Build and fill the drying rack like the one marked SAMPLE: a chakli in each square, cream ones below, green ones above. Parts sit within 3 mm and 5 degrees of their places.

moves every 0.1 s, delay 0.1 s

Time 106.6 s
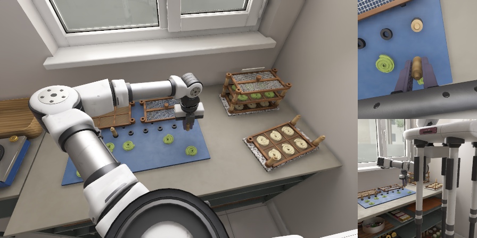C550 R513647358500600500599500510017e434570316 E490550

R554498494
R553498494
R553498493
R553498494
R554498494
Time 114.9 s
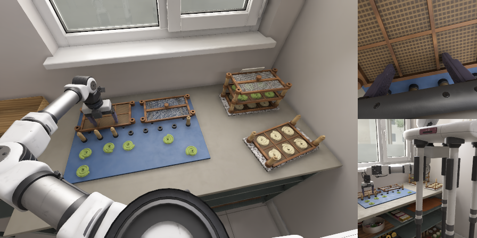C550 R411658375500600500598500518090e412583285 E490550

hold
hold
hold
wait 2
R500490500500499500500
R501478500500498500500
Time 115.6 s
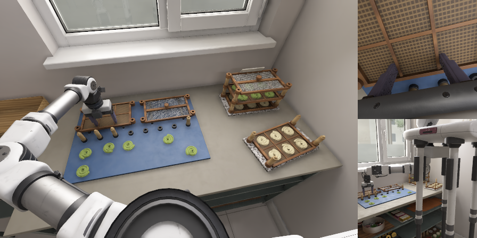C550 R411658375500600500598500518079e412583284 E490550

R505463500500498500500
R511455498
R525460495500501500500
R538470493500502500500
R548479492500502500500
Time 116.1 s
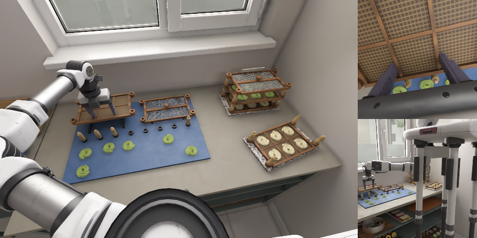C550 R417640373500600500598500520079e411573283 E490550

R552486491
R554490490
R555491490
R555491490
R554491490
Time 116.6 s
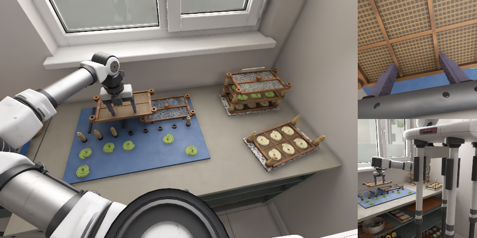C550 R444632368499600500598501518079e412566283 E490550

R554490491500500499500
R554491491500499499500
R554491490499498499500
R554491490
R554491491500498500500
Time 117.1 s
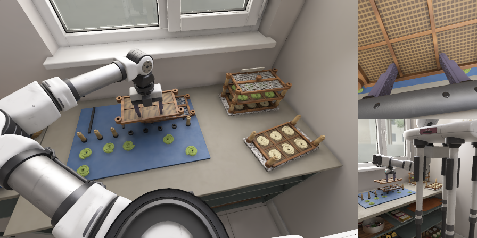C550 R473628363500600500598500520079e417562291 E490550

R554491490500498500500
R553490490500498500500
R553490491500497499500
R554491491500497499500
R554491490501498500500
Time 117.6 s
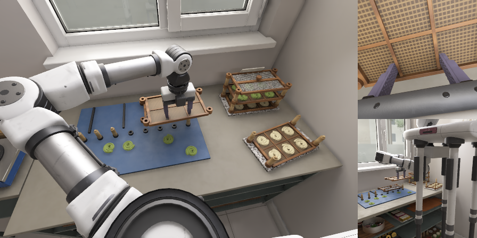C550 R502623357500600499597500524079e427557305 E490550

R554491490501498500500
R554491490500498500500
R554491491500498499500
R554491491500498499500
R554491490500497500500
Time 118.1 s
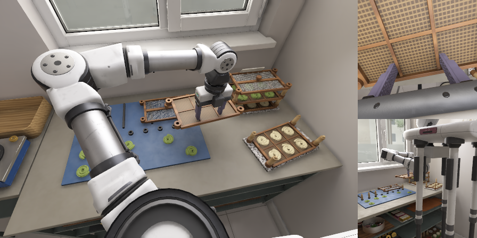C550 R531618352500600500596500528079e446552321 E490550

R554492491
R554495491501498500500
R554499490501498499500
R554505490500498499500
R553509491
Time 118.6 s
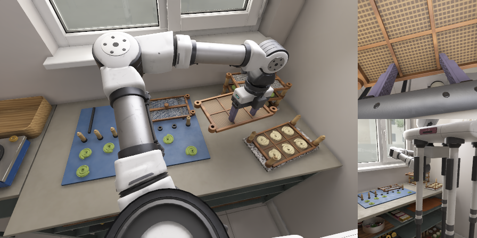C550 R560615346500600500594500533079e470550332 E490550

R553513491
R553514490
R552514490501500500500
R552514491
R552515491
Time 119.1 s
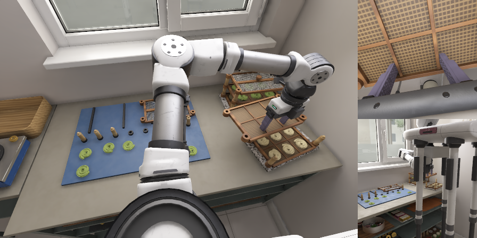C550 R589622340500600499594500534079e498554337 E490550

R552515491
R549517492
R543518493
R531517495
R519514497
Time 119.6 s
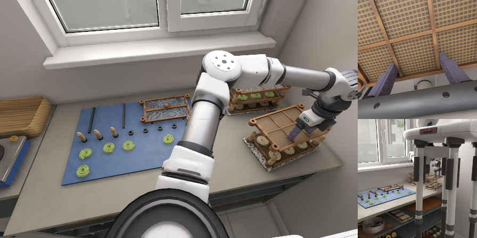C550 R615631335500600499594500534079e524562335 E490550

R508507499
hold
hold
hold
R500500500
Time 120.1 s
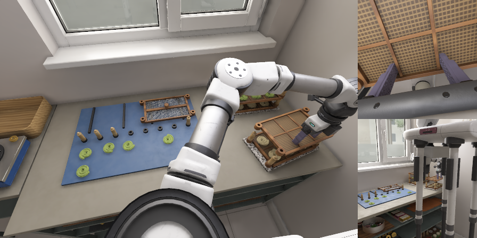C550 R620635334500600500594500534079e529565333 E490550

R500504500500499500500
R500511500501498500500
R500514500501498500500
R500511500
R500507500
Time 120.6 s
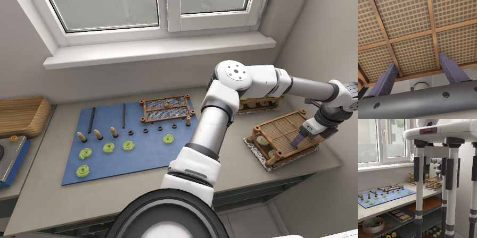C550 R620639334500600500593499536079e530567333 E490550

R500506500
R500505500
hold
hold
R499499500
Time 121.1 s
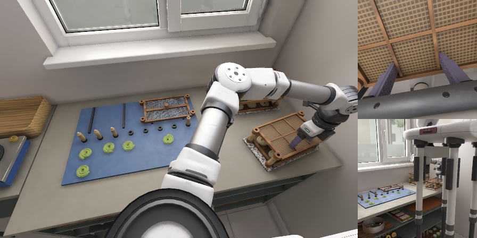C550 R620642334501600500593499536079e530568334 E490550

hold
R500500500
R500502500
R500504500
R500504500
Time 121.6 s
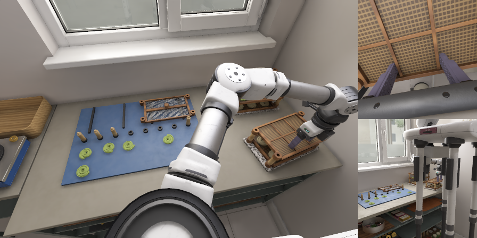C550 R620642334501600500593499536079e530569334 E490550

hold
R500501500
hold
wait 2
R500501500500499500510
hold
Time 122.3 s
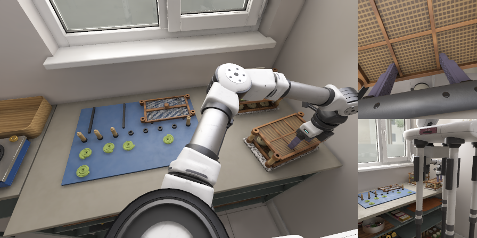C550 R620643334500600501593500536079e530569334 E490550

hold
hold
hold
hold
R500490500500501500500
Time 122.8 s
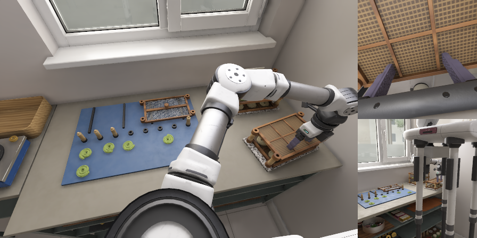C550 R620643334500600501593500536089e530569334 E490550

R498482500500502500500
R489482500500504500500
R479488500499506500500
R465493501499508500500
R453496501500510500468
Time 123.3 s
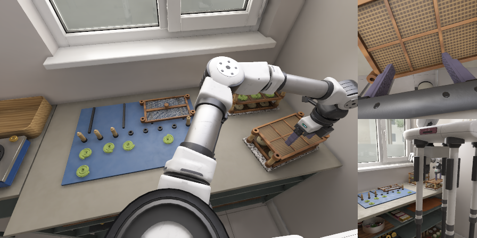C550 R614636335500600500596500530089e525565335 E490550

R448498501500510500500
R447499501500510500500
R446501501499510501500e450490502
R446501501499511501500e449491499
R447502500500511500500e449496497
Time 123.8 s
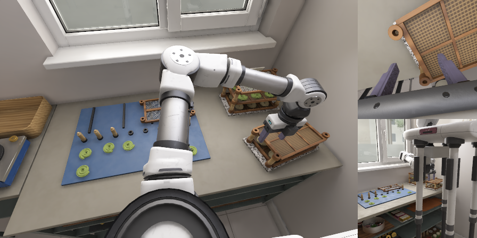C550 R586636336500600500599500511067e499560339 E490550

R447505500500510500500e449498494
R447510501500510501500e451501492
R448513501499510501500e452505490
R449515500499510500500e454505487
R449516501500510500500
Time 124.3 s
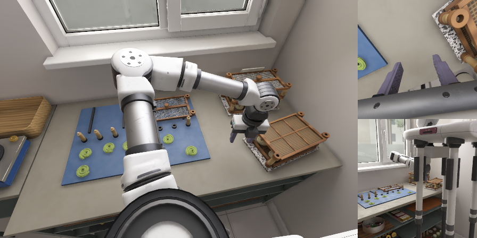C550 R558640336500600500600500492057e471560335 E490550

R449516501500510500500
R449516501500510501500
R449516501500511501500
R450516500500511500500
R454517500500510500500
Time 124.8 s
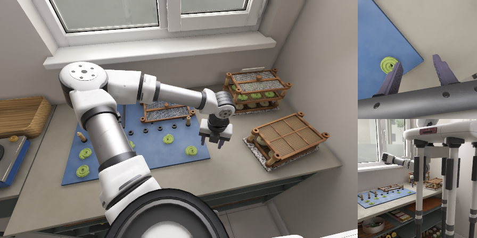C550 R530649337500600500596500472057e447562324 E490550

R459519501500509500500
R471518501500507500500
R483514500500505501500
R492508500
hold
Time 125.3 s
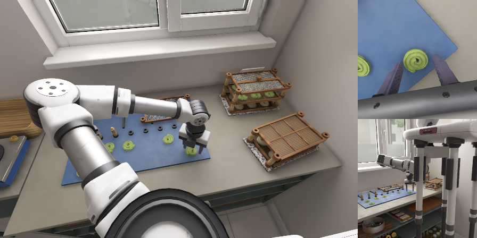C550 R514657337500600500591500459057e433565314 E490550

R500500500500500500500
hold
R500500500
R499504500
R499508500
R500509500
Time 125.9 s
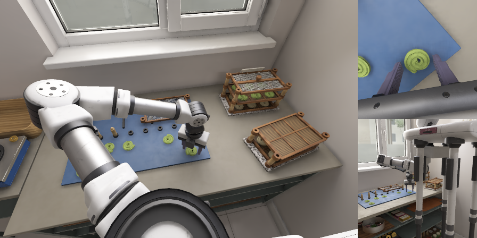C550 R514659337500600500591500459057e432566314 E490550

R500507500
R500504500
hold
hold
R500500500500500500487
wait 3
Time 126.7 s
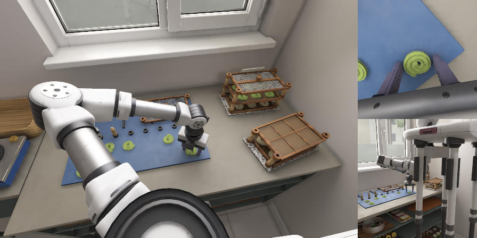C550 R514661337500600500591500459057e433567314 E490550

hold
hold
hold
hold
R501491500
R504482500
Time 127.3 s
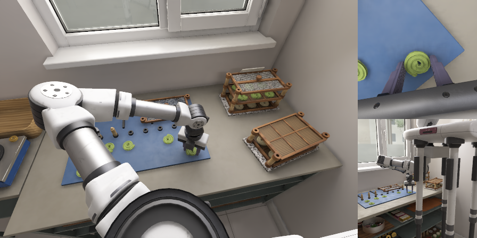C550 R514661337500600500591500459046e433567314 E490550

R514481501
R527483502
R539483503
R547481503
R551481503
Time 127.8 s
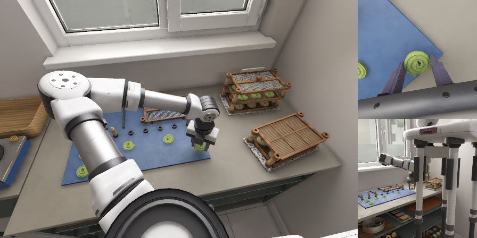C550 R524652338500600500591500459046e440563320 E490550

R551482504
R551482504
R551482504
R551482503
R551482503
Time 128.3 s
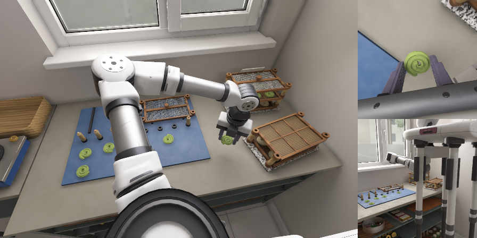C550 R552642339500600500591500459046e463561333 E490550

R551484504
R552487504
R553492504
R554495504
R554498504
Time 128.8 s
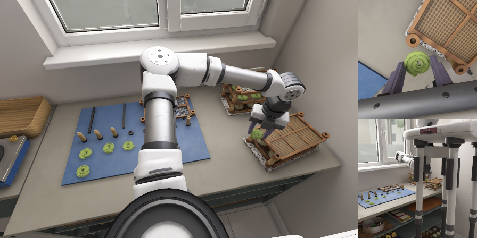C550 R580634341500600500591500459046e490561339 E490550

R554500504
R553501504
R554500504
R554500504
R553501504
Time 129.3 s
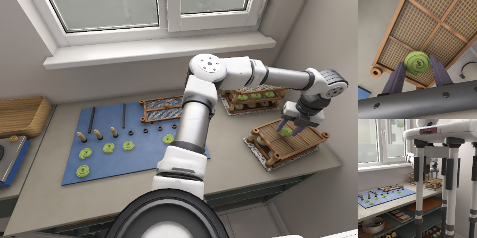C550 R606634342500600499591500460046e518565337 E490550

R551502504
R546503504
R535505503
R523505503
R511504502
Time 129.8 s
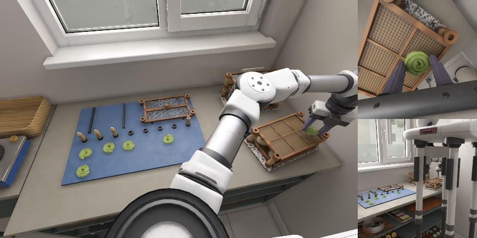C550 R634635344500600499591500460046e544571326 E490550

hold
hold
hold
R500508501
R500516500
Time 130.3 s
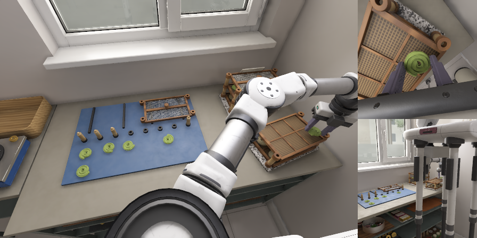C550 R636636344500600500591500459046e548572324 E490550

R499518500
R499514500
hold
R500502500
hold
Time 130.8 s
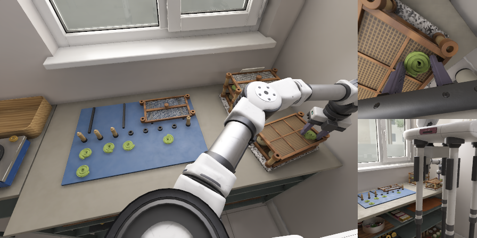C550 R636643344500600500591500460046e548576325 E490550

hold
R500500500500500500505
hold
hold
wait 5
R500490500
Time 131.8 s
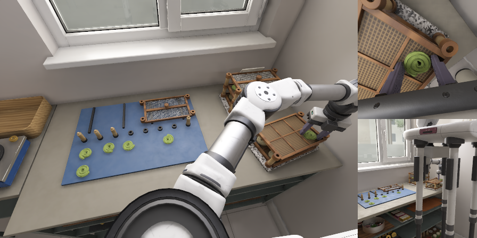C550 R636643344500600500591500459051e548576325 E490550

R497482500500499500500
R488482501500497500500
R476489501500495500500
R462493502500494500500
R451496502500493500506
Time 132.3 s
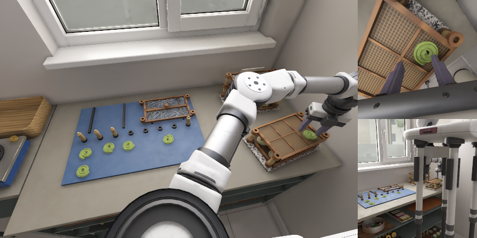C550 R629636344500600500593500464051e541571328 E490550

R445498503500492500500
R444499503499492500500
R443500503499492501500e445486511
R444500502499492501500e447487507
R444500502499492501500
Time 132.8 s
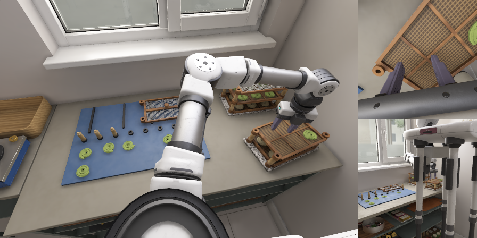C550 R600635346501600501598500478051e512565338 E490550

R444500503500492500500
R443501503500492500500
R444502502499492501500
R445504502499492501500
R445507503500492500500
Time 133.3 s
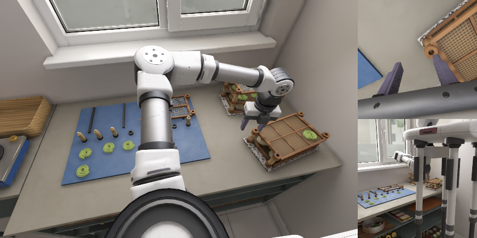C550 R570636348500600500600500493057e484560338 E490550

R445510503500492500500
R446511503499492501500
R446512502499492501500
R446513502500492500500
R446513503500492500500
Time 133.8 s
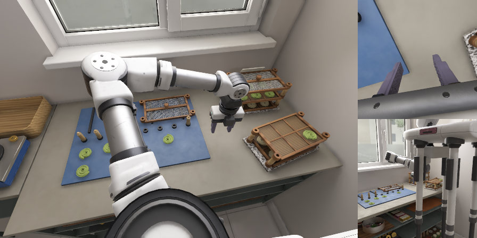C550 R541641350500600500600500508057e457559330 E490550

R446513503500492500500
R446513502500492500500
R446513502500492501500
R446513503500492501500
R447513503500492500500
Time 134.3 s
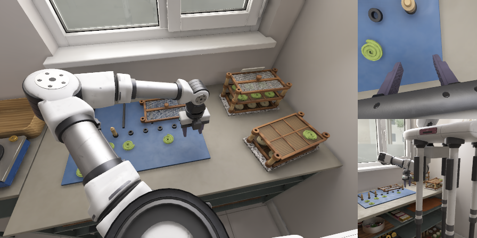C550 R512648351500600500597500523057e435561315 E490550

R449515502500493500500
R454517502500493500500
R467516502500494500500
R480513501500496501500
R491508501500498501500
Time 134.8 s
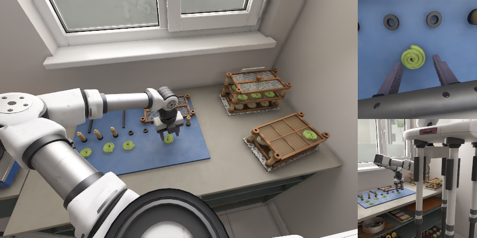C550 R489656353501600500594499535057e422564301 E490550

hold
hold
hold
R501503500
R501507500
R500509500
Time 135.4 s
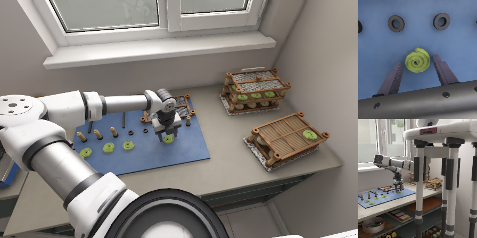C550 R488659353500600500593500536057e422565300 E490550

R500507500
R500504500
hold
hold
R500500500500500500487
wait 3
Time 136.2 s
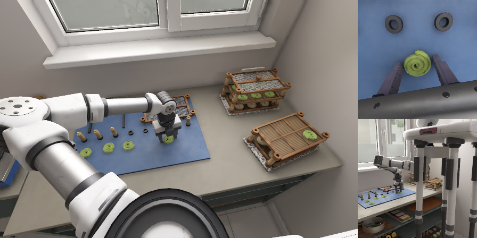C550 R488661353500600500593500536057e422566301 E490550

hold
hold
hold
hold
R501491500500499500500
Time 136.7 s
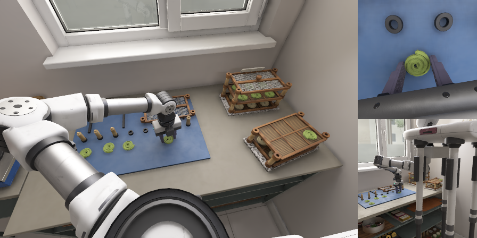C550 R488661353500600500593500536046e422566301 E490550

R504482500500498500500
R516481501500497500500
R531485502500495500500
R543487504500493500500
R550486504499492500500
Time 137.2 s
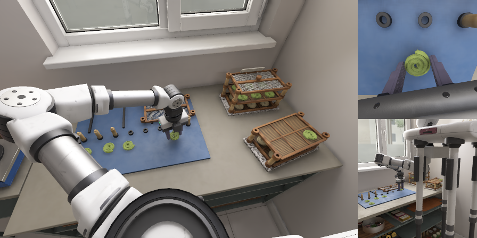C550 R497653353500600500591500541046e425563304 E490550

R554485504499491500500
R555486504500491500500
R555487504501492500500
R555486504500492500500
R555486504500492500500
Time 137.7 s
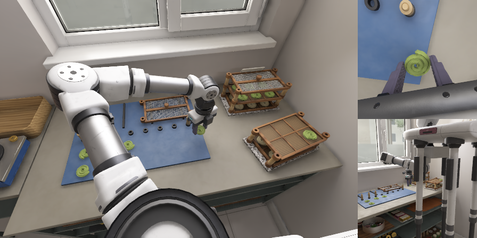C550 R526646355500600500583500555046e443561321 E490550

R555487504500492499500
R554487504500491499500
R554486504500491500500
R555486504500492500500
R555487504501492500500
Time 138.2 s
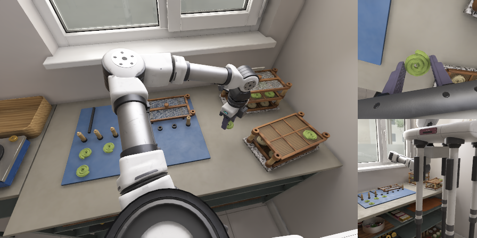C550 R555638357500600500573501568046e467560334 E490550

R555489504501491500500
R555491504500491500500
R556495504500492499500
R556498504501492499500
R556499504501492500500
